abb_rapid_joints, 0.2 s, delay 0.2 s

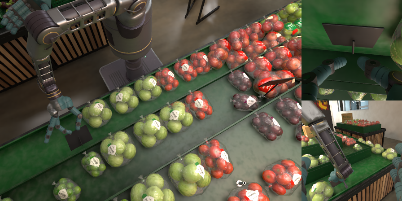R joints 19 29 3 143 106 66 -91, 578 6 541, 54 84 -7, 84 -54 -6, 202, tips 0 -119 232, 37 116 235, 0 116 235, -37 116 235. L joints 6 68 -7 95 -93 57 78, 671 473 96, 6 72 -70, -100 -1 -9, 25, tips 0 29 231, 37 -164 207, 0 -25 234, -37 -164 207. Torso joints 229. Camera 410 1050 1397, -20 -35 -91, -87 49 0
T_ROB_R: MoveAbsJ [19.1,28.9,2.8,143.4,105.7,65.8,-90.5], vmax, fine, tool0;
T_ROB_R: g_MoveTo 201.7;
T_ROB_R: Set_thumb [0.0,-119.0,232.1];
T_ROB_R: Set_index [36.8,116.3,234.7];
T_ROB_R: Set_middle [0.0,116.3,234.7];
T_ROB_R: Set_ring [-36.8,116.3,234.7];
T_ROB_L: MoveAbsJ [6.5,68.0,-6.8,95.2,-93.2,57.2,77.7], vmax, fine, tool0;
T_ROB_L: g_MoveTo 25.5;
T_ROB_L: Set_thumb [0.0,28.5,231.3];
T_ROB_L: Set_index [36.8,-163.9,207.0];
T_ROB_L: Set_middle [0.0,-25.3,233.9];
T_ROB_L: Set_ring [-36.8,-163.8,207.0];
Set_torso [229.4];

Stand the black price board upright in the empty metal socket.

T_ROB_R: MoveAbsJ [19.1,29.0,2.8,143.4,105.6,65.8,-90.5], vmax, fine, tool0;
T_ROB_L: MoveAbsJ [11.8,70.5,-9.0,90.3,-96.1,53.1,75.7], vmax, fine, tool0;
T_ROB_L: g_MoveTo 12.8;
T_ROB_L: Set_thumb [0.0,26.7,231.0];
T_ROB_L: Set_index [36.9,-164.3,207.0];
T_ROB_L: Set_middle [0.0,-22.9,233.4];
T_ROB_L: Set_ring [-36.9,-164.3,207.0];
